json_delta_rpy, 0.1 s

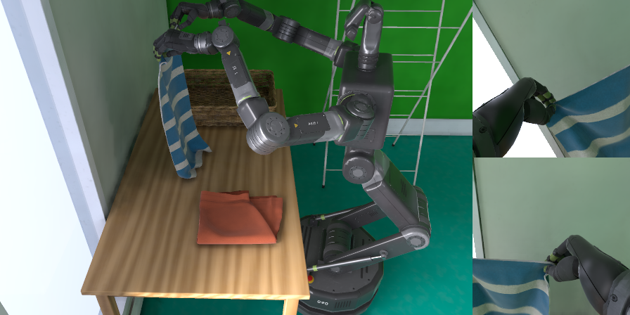R 698 37 548, 45 65 -62, 84 -6 54, 0, tips 16 38 125, 22 50 126, 3 46 124, -13 47 122, -27 49 110. L 642 258 548, 67 -8 -74, -74 -18 -65, 0, tips 15 -47 121, 20 -62 126, 4 -58 126, -12 -52 122, -28 -54 109. Base. Camera 99 1342 1080, 21 -75 -62, -96 -27 0

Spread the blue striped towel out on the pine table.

{"left": {"position": {"x": 0.7, "y": -0.1, "z": 0.4}}}
